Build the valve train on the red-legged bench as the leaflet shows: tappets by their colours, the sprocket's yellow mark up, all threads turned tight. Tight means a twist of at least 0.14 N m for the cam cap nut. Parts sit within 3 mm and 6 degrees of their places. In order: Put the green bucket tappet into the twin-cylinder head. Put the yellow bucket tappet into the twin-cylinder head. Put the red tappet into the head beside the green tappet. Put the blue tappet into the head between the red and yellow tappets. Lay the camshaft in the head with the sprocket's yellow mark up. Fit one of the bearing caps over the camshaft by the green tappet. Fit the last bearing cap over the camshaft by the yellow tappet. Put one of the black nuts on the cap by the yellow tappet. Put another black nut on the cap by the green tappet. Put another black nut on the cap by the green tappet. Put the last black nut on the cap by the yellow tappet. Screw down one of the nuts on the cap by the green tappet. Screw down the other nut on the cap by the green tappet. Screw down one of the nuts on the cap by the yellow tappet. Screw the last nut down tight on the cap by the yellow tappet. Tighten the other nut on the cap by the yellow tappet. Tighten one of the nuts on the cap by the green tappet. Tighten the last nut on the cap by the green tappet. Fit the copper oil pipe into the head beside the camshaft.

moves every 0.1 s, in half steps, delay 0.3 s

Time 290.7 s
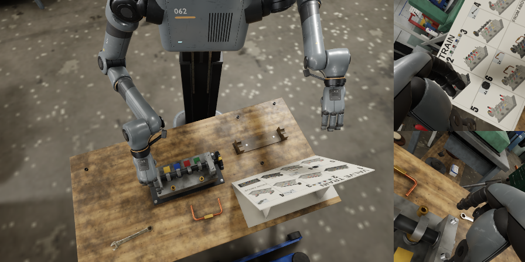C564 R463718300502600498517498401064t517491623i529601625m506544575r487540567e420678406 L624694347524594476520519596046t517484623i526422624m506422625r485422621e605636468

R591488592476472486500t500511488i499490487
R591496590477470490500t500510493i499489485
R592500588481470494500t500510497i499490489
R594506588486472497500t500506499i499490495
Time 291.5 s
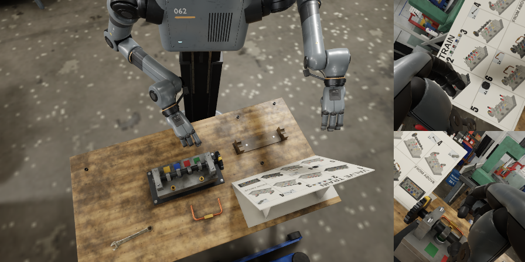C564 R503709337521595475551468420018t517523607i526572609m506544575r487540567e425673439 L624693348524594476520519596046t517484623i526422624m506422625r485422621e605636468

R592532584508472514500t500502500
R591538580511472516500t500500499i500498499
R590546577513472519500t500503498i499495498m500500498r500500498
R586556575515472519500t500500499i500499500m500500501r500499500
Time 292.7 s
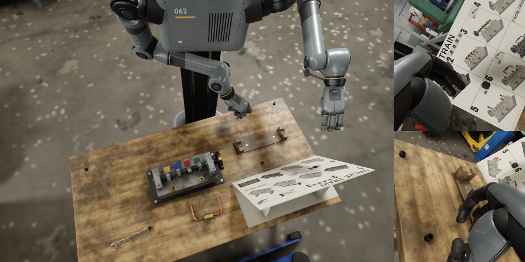C564 R553743383500600499589500455012t517526607i526566609m506544575r487540567e452683430 L624694348524594476520519596046t517484623i526422624m506422625r485422621e605636468

R498500500
hold
R500510500500510500500
R504526501500526500500
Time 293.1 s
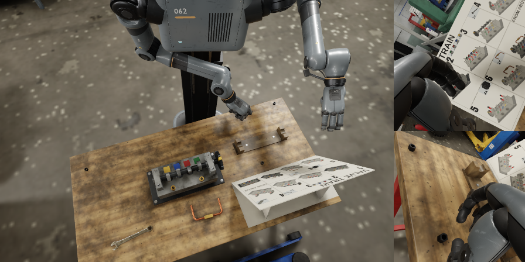C564 R553747384500600500590500456012t517526608i526567609m506544575r487540567e453683430 L624693348524594476520519596046t517484623i526422624m506422625r485422621e605636468

R504538503502534500500e533488532
R503540505502530498500e522496512
R502534502500522498500e512500500
R500526500e507502495
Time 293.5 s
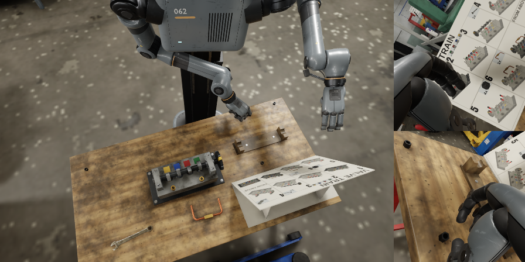C564 R553750384500600500585500448012t517526608i526567609m506544575r487540567e456682434 L624693347524594476520519596046t517484623i526422624m506422625r485422621e605636468

R500516498t500505500i500495500
hold
hold
R500500502i500495500
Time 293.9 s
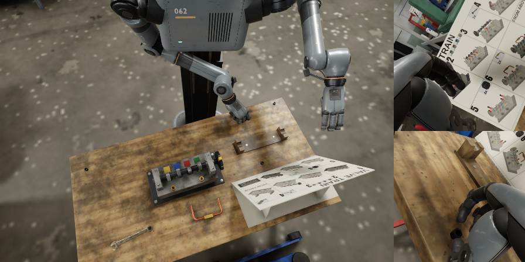C564 R554758384500600501576500435012t517526608i526566609m506544575r487540567e459681434 L624693348524594476520519596046t517484623i526422624m506422625r485422621e605636468

Ri500495500
Rt500501500
Rt500502500i500495500
Rt500500499i500499499
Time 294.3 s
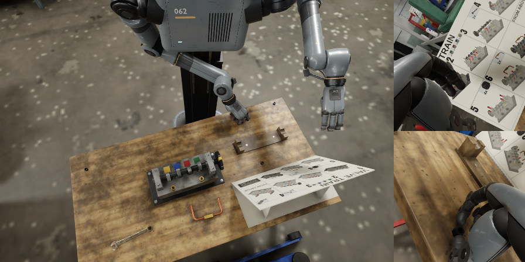C564 R554758384501600500576500435004t517531608i525560609m506544575r487540567e459681434 L624693348524594476520519596046t517484623i526422624m506422625r485422621e605636468

Rt500502498i500498498m500500498r500500498
Rt501504498i500496497m500500497r500500497
R500496500t501505498
R500490500t501506499i500495498m500500497r500500497
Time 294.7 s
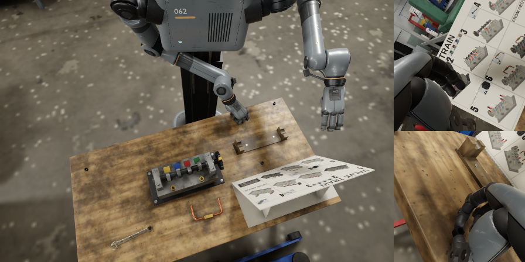C564 R554758384501600500576500435002t517531607i525557609m506544575r487540567e459681434 L624693348524594476520519596046t517484623i526422624m506422625r485422621e605636468

R498480500i500495498m500500497r500500497
R498468500i500494498m500500497
R500470500m500500497r500500497
Rm500500497
